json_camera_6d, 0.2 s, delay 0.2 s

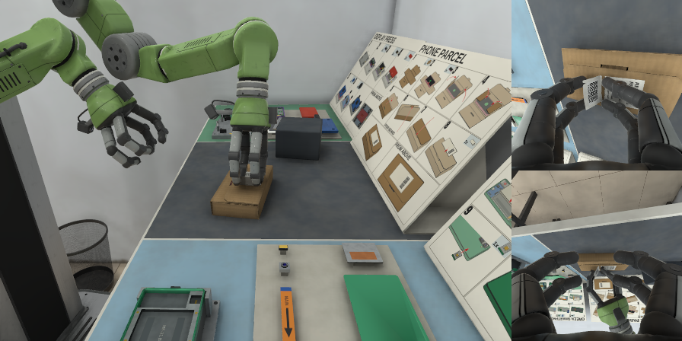R -201 -33 667, 62 75 23, 18 -42 89, 42, tips 19 -29 130, 18 29 131, -18 29 130, -18 -29 130. L -13 13 657, -4 99 10, 19 -9 98, 19, tips 18 14 145, 18 -21 146, -18 -18 146, -18 15 145. Base. Camera 1160, -2 -91 -42
{"right": {"position": [-0.201, -0.033, 0.667], "rotation": [-0.764, 0.513, 0.391, 0.175, -0.419, 0.891], "gripper": 0.042, "thumb": [0.019, -0.029, 0.130], "index": [0.018, 0.029, 0.131], "middle": [-0.018, 0.029, 0.130], "ring": [-0.018, -0.029, 0.130]}, "left": {"position": [-0.013, 0.013, 0.657], "rotation": [-0.981, -0.061, 0.183, 0.188, -0.090, 0.978], "gripper": 0.019, "thumb": [0.018, 0.014, 0.145], "index": [0.018, -0.021, 0.146], "middle": [-0.018, -0.018, 0.146], "ring": [-0.018, 0.015, 0.145]}, "base": [0.000, 0.000, 0.000]}

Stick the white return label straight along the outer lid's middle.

{"right": {"position": [-0.200, -0.033, 0.667], "rotation": [-0.765, 0.512, 0.391, 0.175, -0.419, 0.891], "gripper": 0.041, "thumb": [0.018, -0.030, 0.131], "index": [0.018, 0.029, 0.131], "middle": [-0.018, 0.029, 0.131], "ring": [-0.018, -0.029, 0.131]}, "left": {"position": [-0.013, 0.016, 0.658], "rotation": [-0.981, -0.066, 0.180, 0.186, -0.090, 0.978], "gripper": 0.033, "thumb": [0.018, 0.027, 0.148], "index": [0.018, -0.025, 0.146], "middle": [-0.018, -0.022, 0.146], "ring": [-0.018, 0.025, 0.147]}, "base": [0.000, 0.000, 0.000]}
